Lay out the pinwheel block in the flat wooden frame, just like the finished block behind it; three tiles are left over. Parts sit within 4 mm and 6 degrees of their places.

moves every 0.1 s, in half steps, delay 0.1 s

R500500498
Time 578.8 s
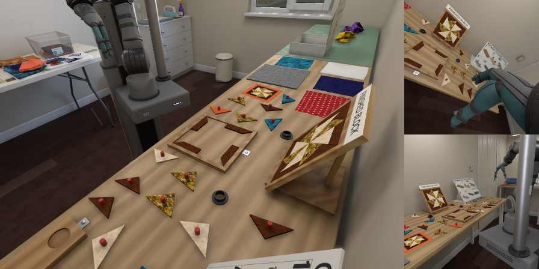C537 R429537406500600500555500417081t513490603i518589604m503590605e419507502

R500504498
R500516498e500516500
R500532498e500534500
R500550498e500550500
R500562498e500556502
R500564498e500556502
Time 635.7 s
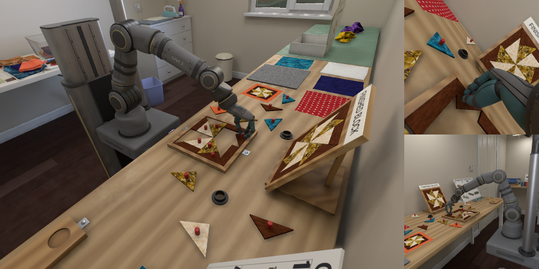C537 R532608393502600497589497454003t513529604i518542605m503549606e439534434

R498484500t500498500i500504500m500503500
R502470502t500497500i500504500m500503500
R513456519500498500500t500492500i500513501m500508500
R530450538500496500500t500494500i500512501m500506500
R551458566502492500500i500510501
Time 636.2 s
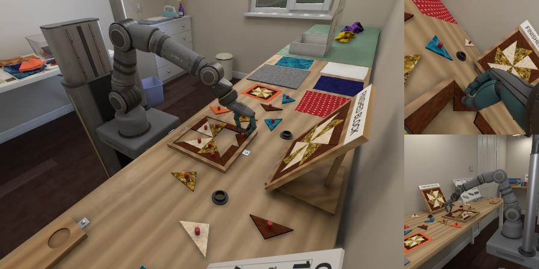C537 R532603394502600497589497454012t513526604i518547605m503553606e438533435

R567472590502490500500i500505500
R576486605502488502500t500499500
R579494610502488502500
R581498612502488502500
R581500612502488500500
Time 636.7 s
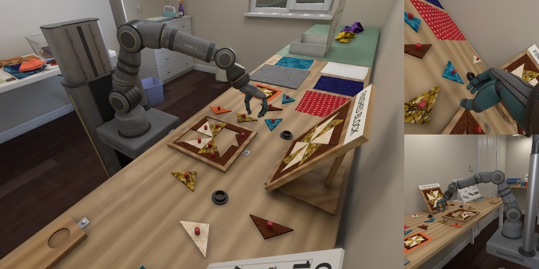C537 R545598412501600498592498460024t513521604i518557605m503558606e444536437

R581506612502488500500
R580512608502488500500
R572520596502490500500
R560526582502490500500
R543530557
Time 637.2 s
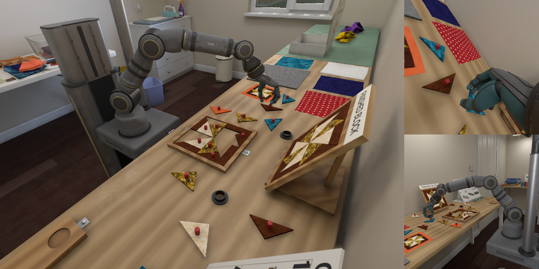C537 R562599436500600499595500468024t513521604i518558605m503558606e458544442

R526530535
R511520516
hold
R500502500
hold
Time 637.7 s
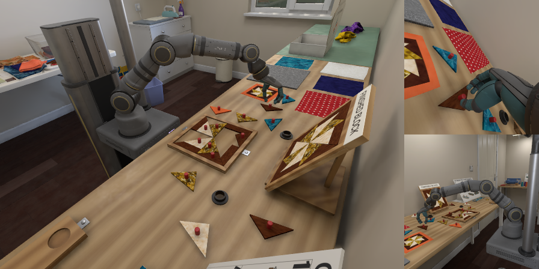C537 R568605445500600499596500471024t513521604i518558605m503558606e464549445

hold
R501512496t500505500i500495500m500494500
R501524496502498500500
R499528496i500495500m500494499
R498522498t500504500i500495500m500494499
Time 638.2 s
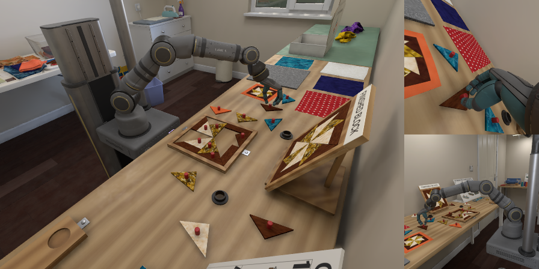C537 R568608444500600500596500471015t513525604i518553605m503552606e465550444

R498512500t500504500i500495500m500495500
Ri500495500
Rt499504500
Rt500502499i500498499m500499499
Rt500503499i500498499
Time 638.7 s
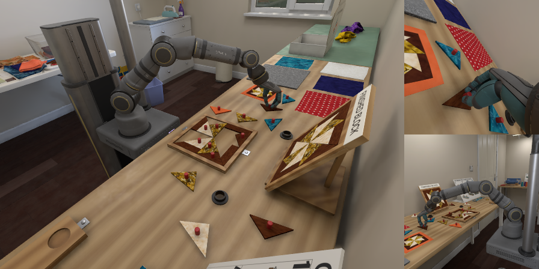C537 R568610444500600500596500472007t513529605i518549606m503548606e465550444

Rt500504499i500496499m500497499
hold
hold
R498486498t501504499
R496470497t501505499
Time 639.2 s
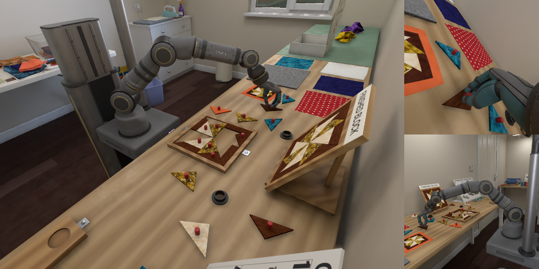C537 R568610444500600500596500472005t513529605i518547605m503547605e465550444

R477450490
R455442480
R421446467
R394458456
R375474451
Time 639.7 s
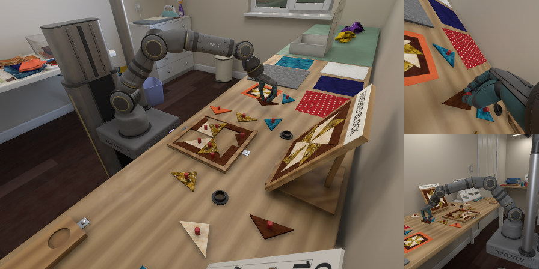C537 R560600441500600500596500472005t513529605i518547605m503547605e458544443

R367488447
R366496445
R366500445
R364500445
R368500445
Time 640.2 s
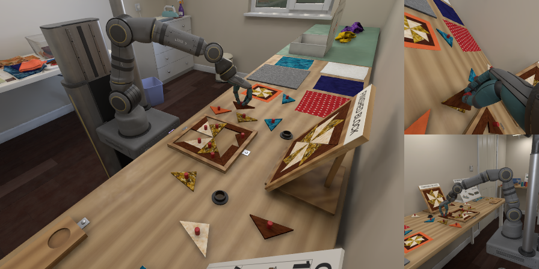C537 R532598430500600500596500472005t513529605i518547606m503547605e433531443

R379502449
R396506457
R421514467500498502500
R447518478
R472514487
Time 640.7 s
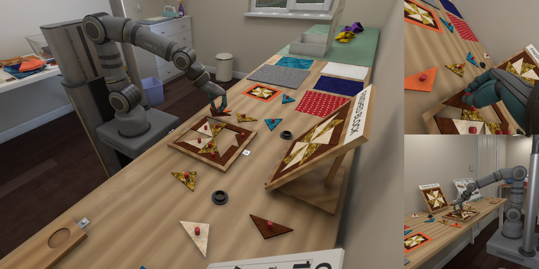C537 R509599420500600500596500472005t513529605i518547606m503547605e412529448

hold
hold
hold
hold
R505510497492496497500
R507522497485494495500
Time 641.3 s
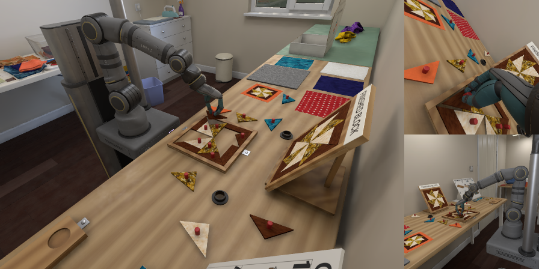C537 R508600419500600499596500473005t513529605i518547606m503547605e411529448

R507530497481494494500
R504530501482496497500
R499520506488496498500
R496512509
R494504509m501499500
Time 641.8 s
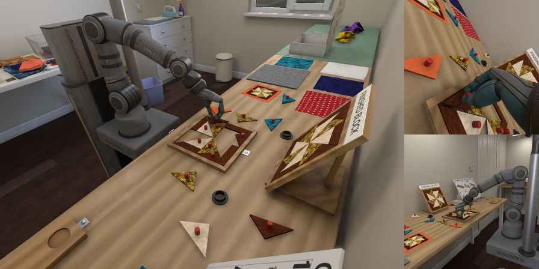C537 R508606420503599488597494477005t513529605i518547606m503547605e412529449

R495502507504500501500
R498504502510500502500
R498506498516500501500
R501510494520500502500
R501510494518500501500
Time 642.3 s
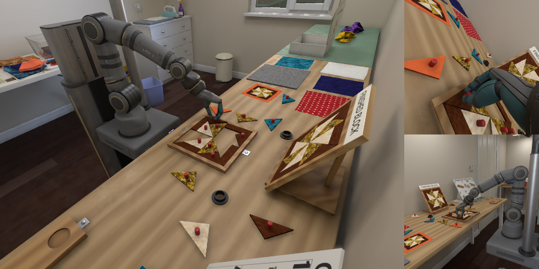C537 R508607420503600494597496476005t513530605i518547606m504547606e411529448

R501508496514500501500
hold
hold
hold
hold
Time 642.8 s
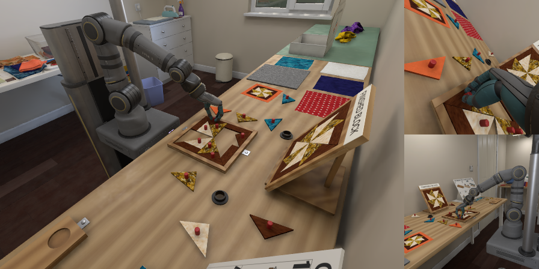C537 R508608420502600502597498476006t513529605i518547605m504548606e413529446

Rt500502499i500499499m500499499
R500498498t500499500i500501500m500499500
Rm500501500
R500494498t500498500i500502500m500502500
R500482500t500498500i500502500m500503500
R504470501t500497500i500503500m500503500
R528462505t500492500i500509500m500509500
R559464509498502502500t500494500m500508499
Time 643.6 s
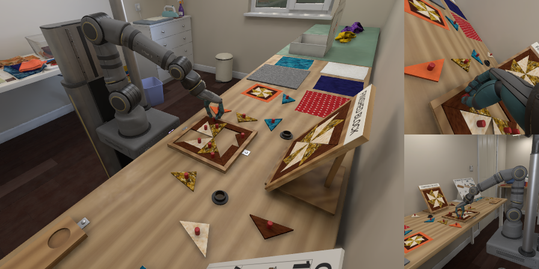C537 R509603421502600502597498476014t513525605i518552605m504552606e412529447

R596474518498506502500m500506499
R618488522498508502500
R622502524500506502500
R608514522500504502500
R580522517500504500500
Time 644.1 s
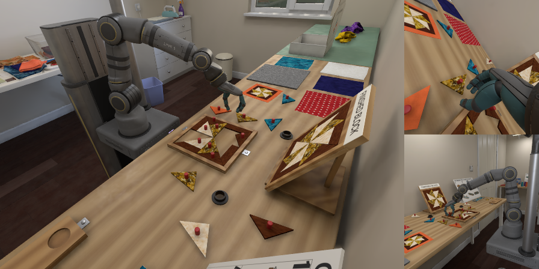C537 R528601424500600500596500473025t513521605i518558605m504558605e427530443

R553524510
R528518505
hold
hold
R500500500500500500500
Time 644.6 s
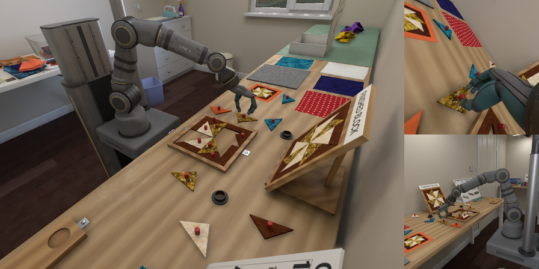C537 R538605427500600500596500471025t513521605i518558605m504558605e438533441

hold
hold
R498512498t500506500i499495500m500495500
R498524498
R500528498i500495500m500495500
R500522498t500505500i500495500m500495500
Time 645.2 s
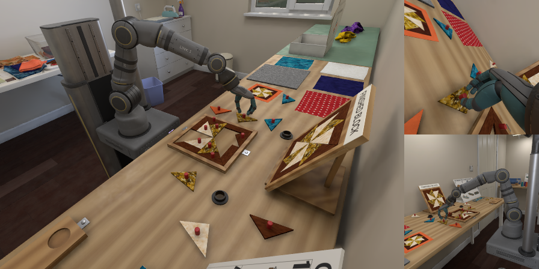C537 R537607427500600500596500471016t513525605i517554605m504554605e439533441

R500514498t499505500i500495500m500495500
Ri500495500m500495500
Rt500502499i500498499m500499499
Rt501504499i500497499
Rt501505499i500496499m500499500
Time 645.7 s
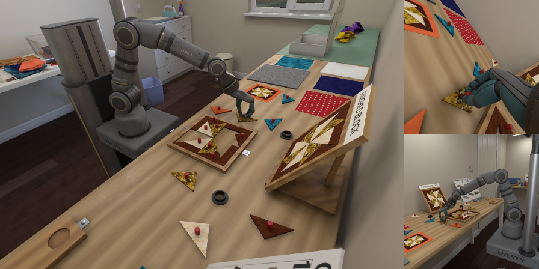C537 R538609427500600500596500471007t513530604i518549605m504549605e440533441

Rm500498500
Rt500504499
R498498498
R498486498
R495470495
R480452486500498500500
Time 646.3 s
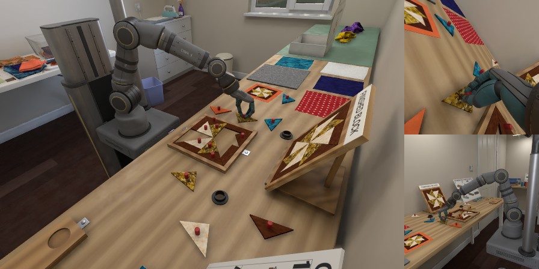C537 R537608426500600500596500471006t513530605i518548606m503549605e439533441

R458444474
R427448454500496500500
R403460440500494500500
R387476429500494500500
R380490425500494502500
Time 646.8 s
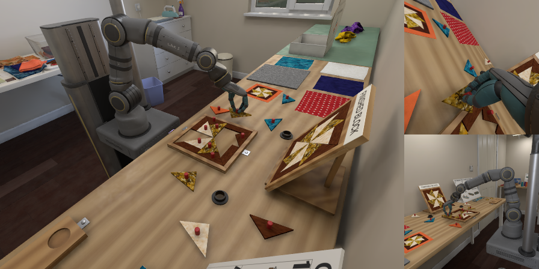C537 R527599420500600500596500473006t513530605i518548605m503549605e428530442

R378498425500494502500
R380500425500494502500
R391502431500494502500
R405504442500494502500
R429510454
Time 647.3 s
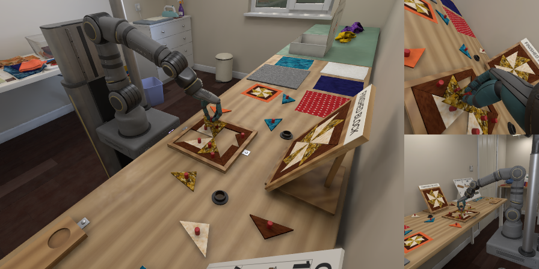C537 R500598403500600500597500478006t513530605i518548605m503549605e410529448

R451514469
R475512481
R489508492
hold
hold
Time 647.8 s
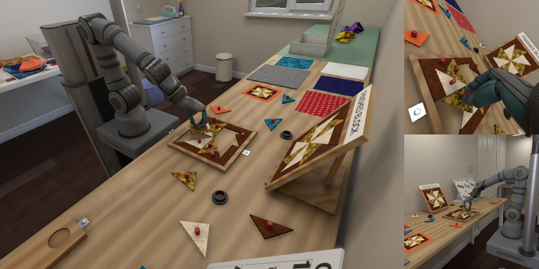C537 R492600398500600500598500479006t513530605i518548605m503549605e408530448

Rt502504499i499498499m500498499
hold
hold
R500510500495500495500
R500520500487502492500
